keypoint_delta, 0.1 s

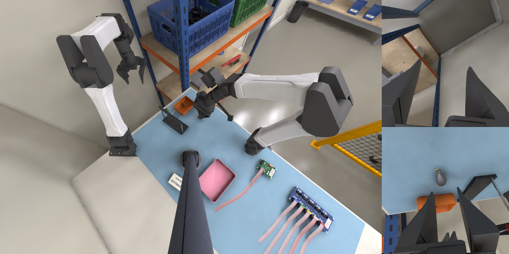R 60 573 329, -55 84 4, -30 -15 -94, 38. L -297 519 496, -1 100 -9, -100 -1 -3, 75. Camera 620, 0 91 41, 100 0 0

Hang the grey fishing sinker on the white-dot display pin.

R499504500498499496501500506 L500500500
